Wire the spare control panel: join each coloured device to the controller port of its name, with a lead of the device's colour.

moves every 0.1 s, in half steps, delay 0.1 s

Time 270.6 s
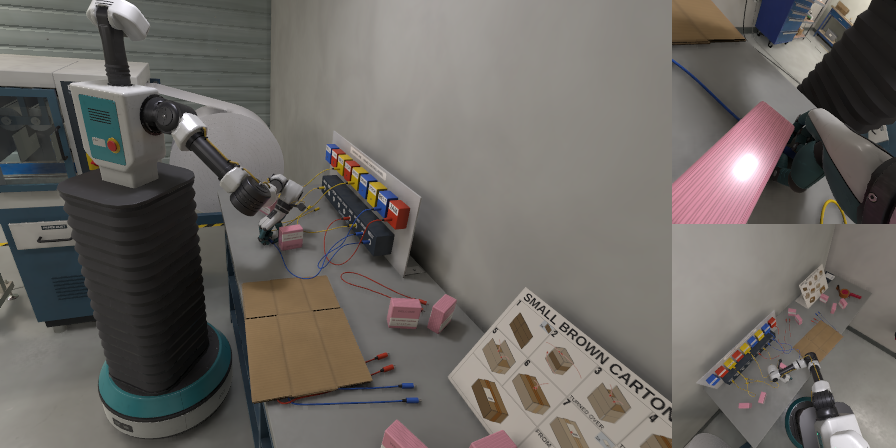C529 R454695556505600492418500442007t517531606i518563607m506543574r490540566l479539559e444622507

Rt500498501i500496501
Rt500496500i500496500
Ri500495500
Ri500495500
Ri500496500
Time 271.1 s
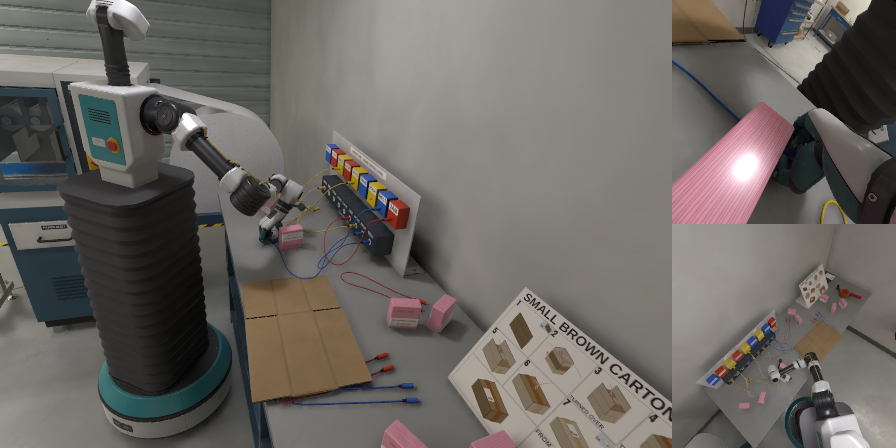C529 R454695555505600492418500442006t517529606i518557608m506543574r490540566l479539559e444622507

Ri500496500
Rt501511496i502492495m500500499r500500498l500500499
Rt503522490i504483487m500500497r500500497l500500498
Rt504529483i506478480l501500497
R499498502t504526484m500500497r500500497
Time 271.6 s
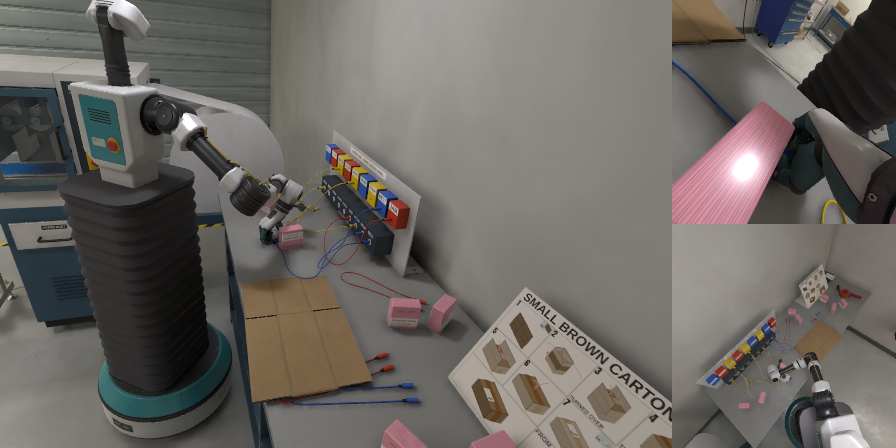C529 R455696556505600492418500442001t517532605i520553607m507543573r490540565l479539558e444623507

Rt504526483i506474478m500500497r500500497l501501497
Ri506474478m500500497r500500497
Rm500500497r500500497l500500498
Rm500500497r500501497l500500498
Rl501498500
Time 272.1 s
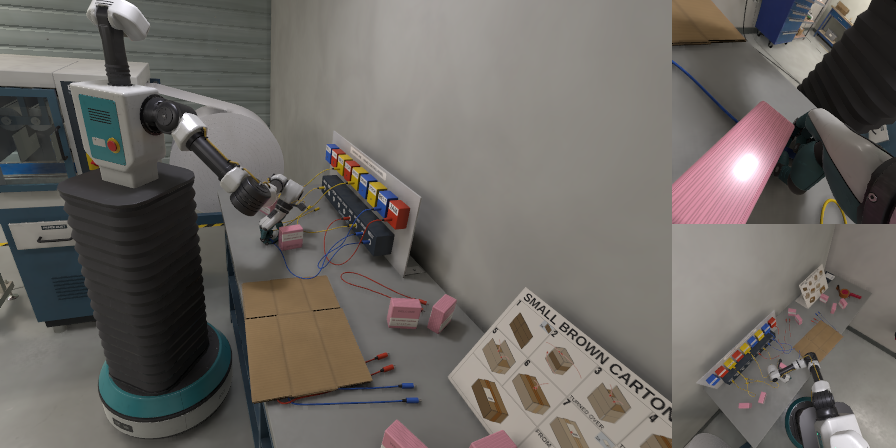C529 R455695556505600492418500442000t517535606i519555608m507543568r490540560l479540554e444623507

hold
Rm500500499r500500499
hold
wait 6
R495482503499508504500
R491460508497514510500
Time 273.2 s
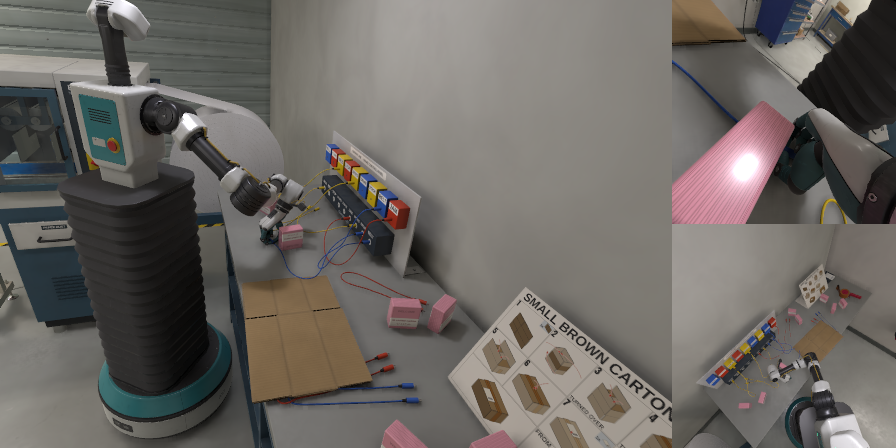C529 R455695556505600492418500443000t517535606i519555608m507543565r490541558l479538554e444623507

R486432527497518513500
R481412546499520514500
R477400558499520514500
R473398560499518514500
R472400559500516513500
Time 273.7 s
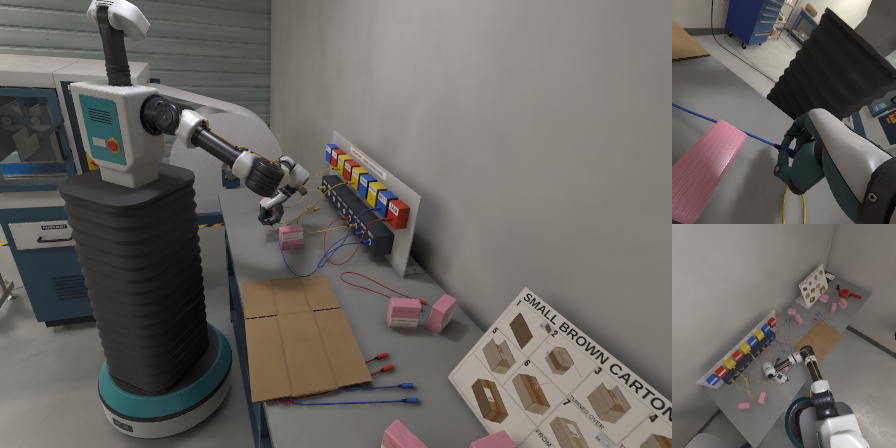C529 R450676565493599490411489457000t517535606i519555608m507543565r490541558l479538554e454608511

R473398557503514512500
R474398556504514511500
R472398552503514510500
R472396549503514510500
R471394546503514510500
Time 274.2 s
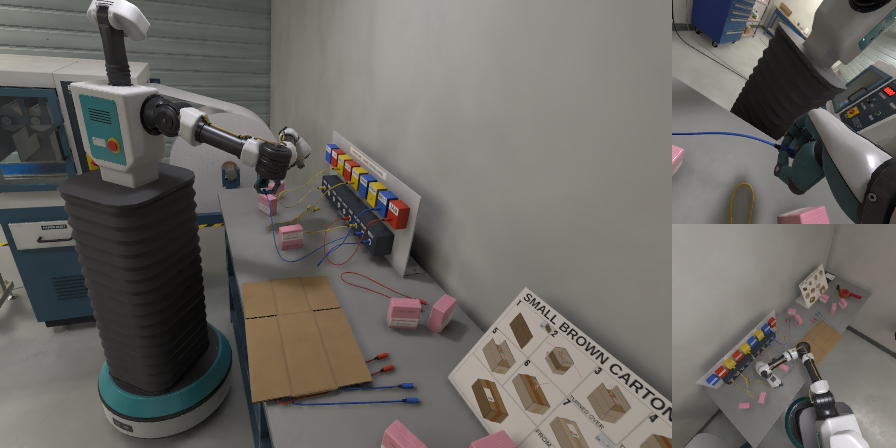C529 R443651579483598494407481468000t517535606i519555608m507543565r490541558l479538554e460596517

R469394542501514508500
R468408534501514506500
R480478512496508502500
R494554488491504495500
R502602471491500493500
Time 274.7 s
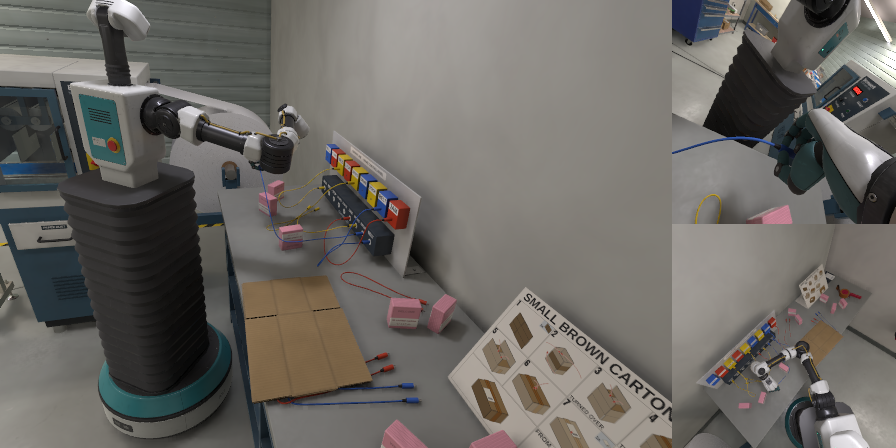C529 R437635586478597495405478477000t517535606i519555608m507543565r490541558l479538554e462592520

R504608465495498491500
R503608464496498492500
R501606463497498490500
R501604460497498490500
R501604457500498490500
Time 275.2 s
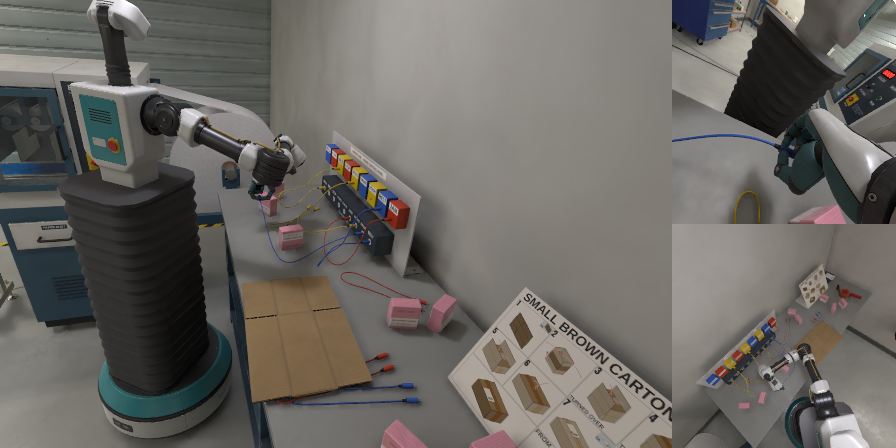C529 R439663576485598490404483477000t517535606i519555608m507543565r490541558l479538554e458601515

R501602457500500490500
R501598457501500488500
R500588462501500486500
R499574469502498484500
R498554483504498485500
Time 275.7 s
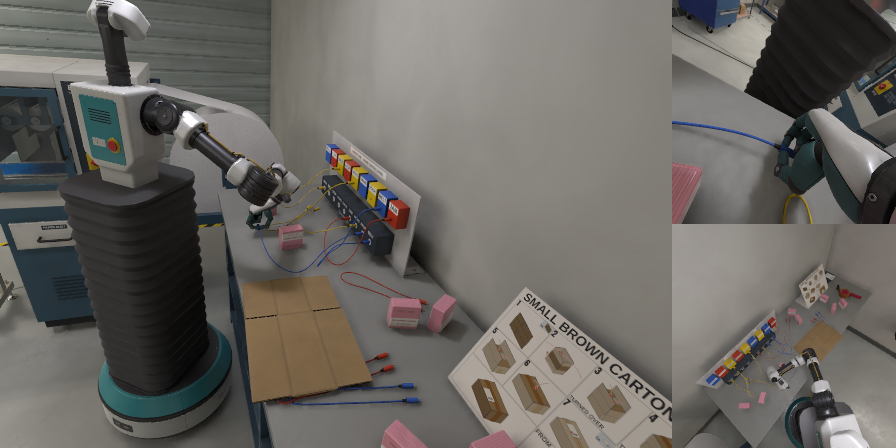C529 R440688565495599490403493477000t517535606i519555608m507543565r490541558l479538554e450614508

R497536495503498487500
R498516503502500491500
hold
hold
hold
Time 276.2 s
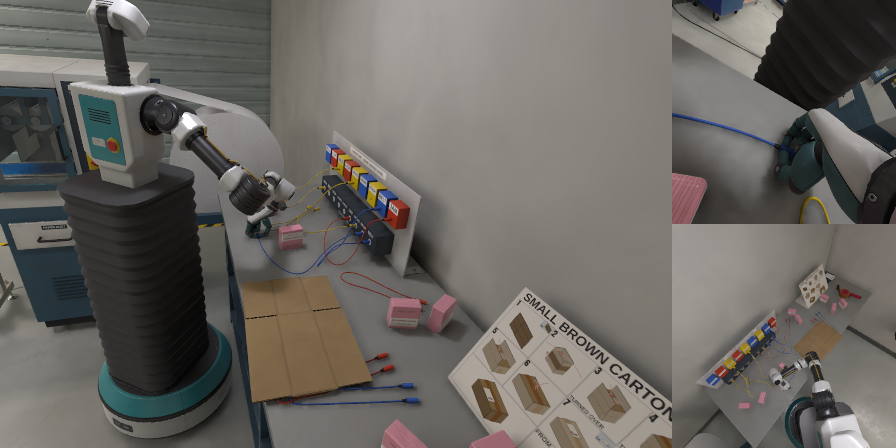C529 R440695564502600492403500476000t517535606i519555608m507543565r490541558l479538554e445621505

Rt503519488i504478484l500500501
Rt501507497i501491496l500500501
Rt500499500i500501500l501500500
Rt500497500i500503499l501500500
Rt500495500i500504499
Rt500489501i499512499m500500504r500500503l500500502
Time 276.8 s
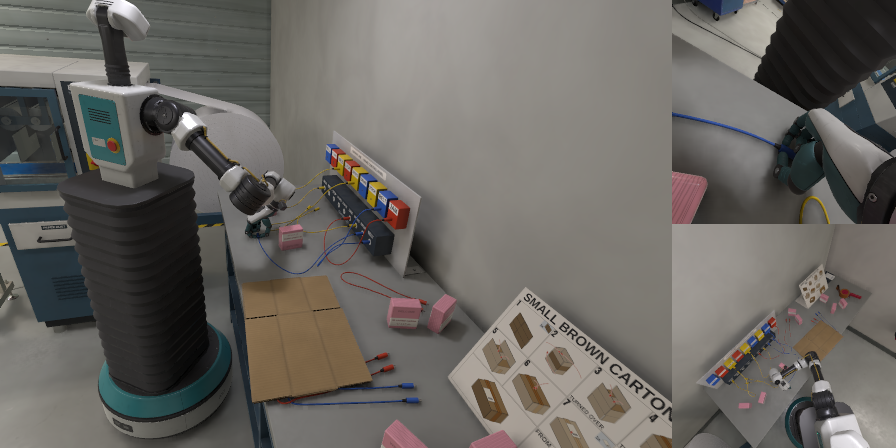C529 R440695564502600492403500476003t517533606i519558608m507543565r490541558l479538554e445621505

Rt500489501i499512499m500500506r500500504
Rt500497499i499509499m500500506l500501504
Rt500502499i499501500m500500505
Ri500498500r500500502l500501503
Rt500502500r500500502
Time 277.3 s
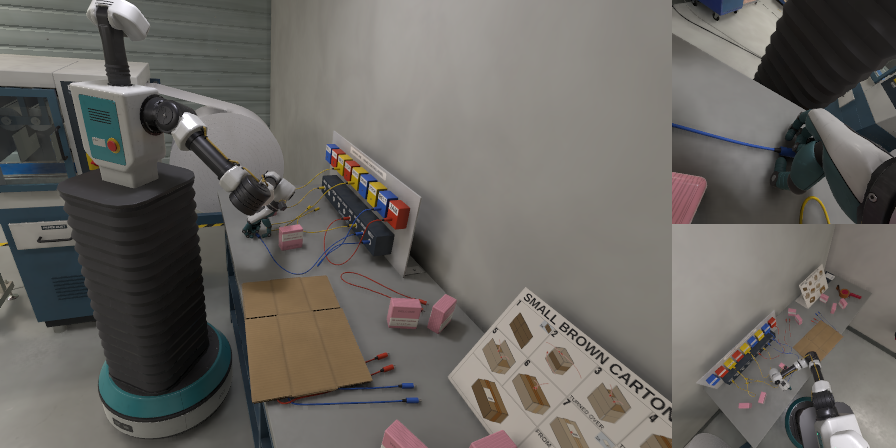C529 R440695564502600492403500476015t517525606i517569607m507543573r490541562l479539558e445621505

Ri500498500r500500502
Rr500500502
hold
R491496511498510499500
R479492530500526497500r500500501
R463488550498546496500
R454484565497562498500
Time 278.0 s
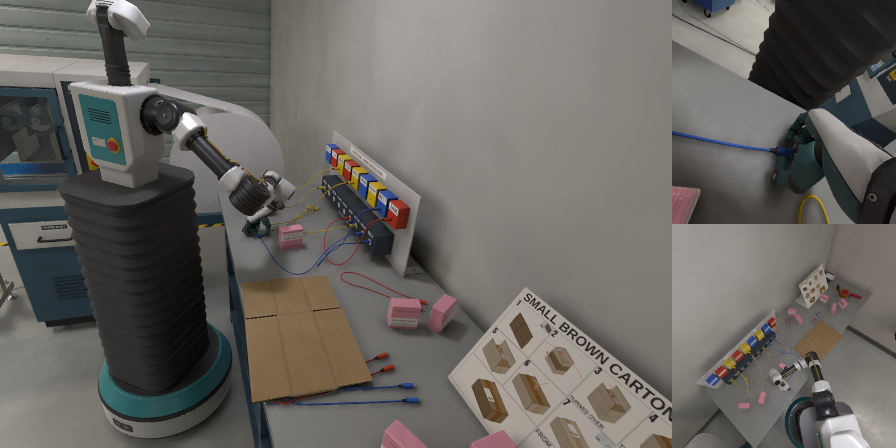C529 R438695566502600492401501484013t517527606i517567607m507543574r490540566l479539560e444621505

R448482573496570499500
R448480573498572499500
R450482570498574499500
R454484565500574500500
R460484560500572500500
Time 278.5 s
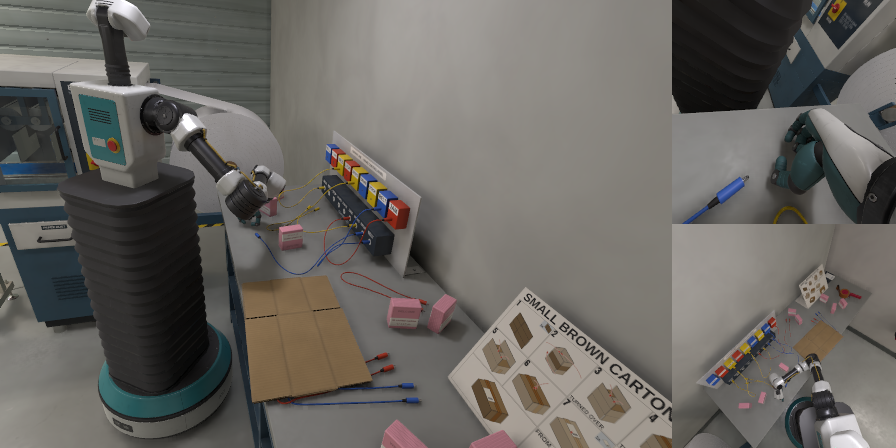C529 R426691583498599488409503542013t517527606i517567607m507543574r490540566l479539560e441626505

R464484556500574503500
R469486549502576504500
R475486544502578504500
R483484538503578505500
R493486532505578504500
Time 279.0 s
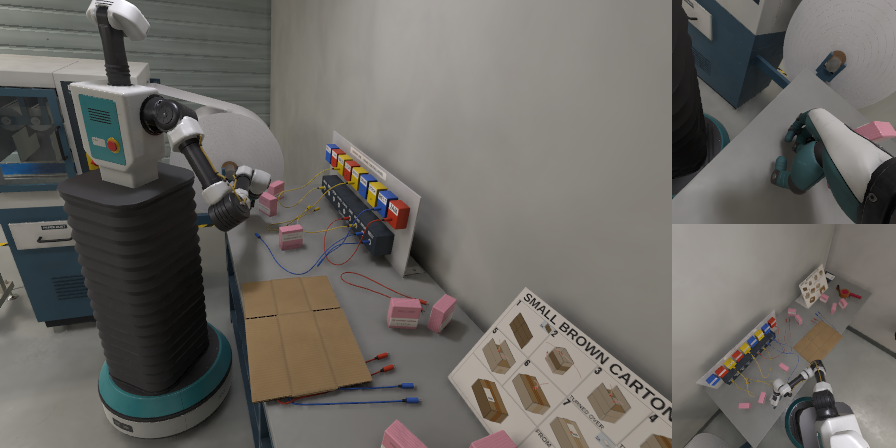C529 R417687597489599493454501589013t517527606i517567607m507543574r490540566l479539560e427636501

R503488522505580504500
R510494513506580505500
R517498501505580504500
R521502489502578504500
R530502475499580504500
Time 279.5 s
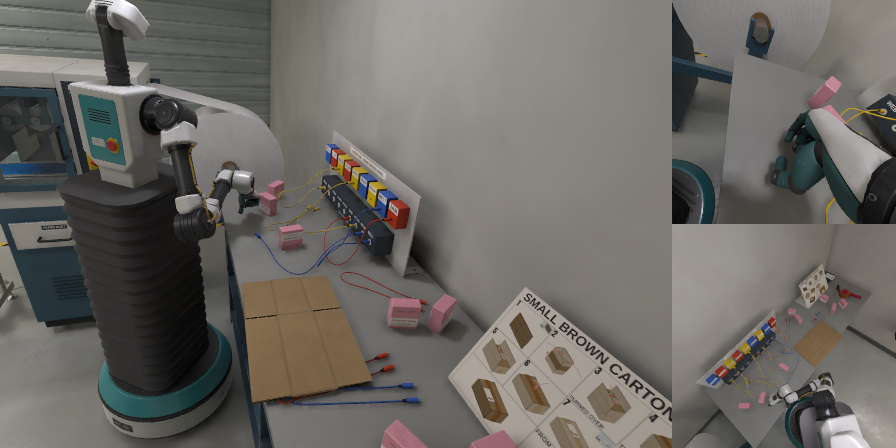C529 R418685602484598508522496597013t517527606i517567607m507543574r490540566l479539560e401648498

R538502464498578503500
R545500456498576503500
R548498451499574502500
R546498445502572501500
R538500438503568502500
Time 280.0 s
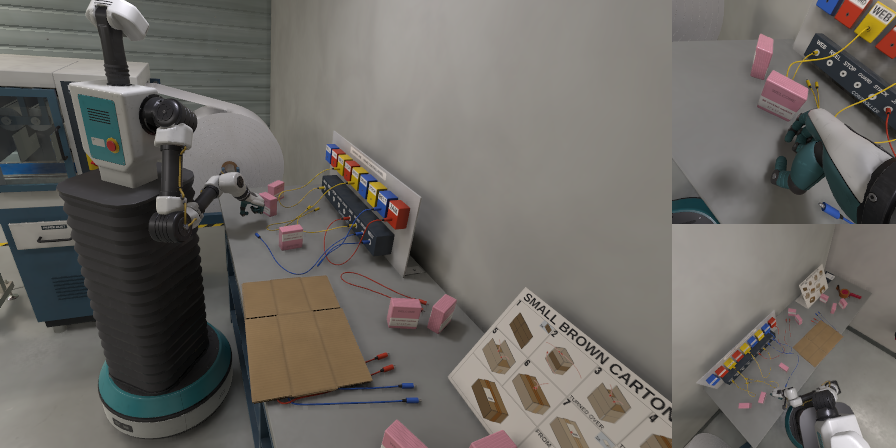C529 R429685593489598518579498561013t517527606i517567607m507543574r490540566l479539560e386648495

R530502429505564504500
R520504422506558502500
R513506421506550502500
R508506428508542503500
R506504444508532503500
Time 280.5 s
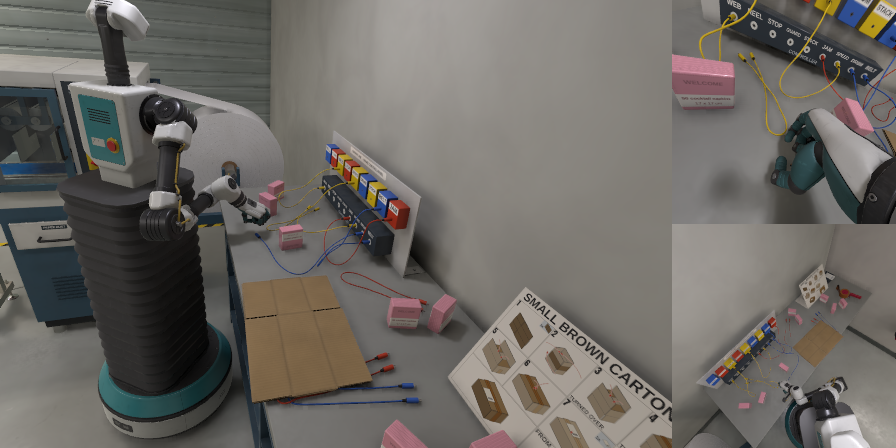C529 R436686575498596527599498513013t517527606i517567607m507543574r490540566l479539560e386639483

R503502457506522502500
R501500476503514502500
hold
hold
R498498503498500499500
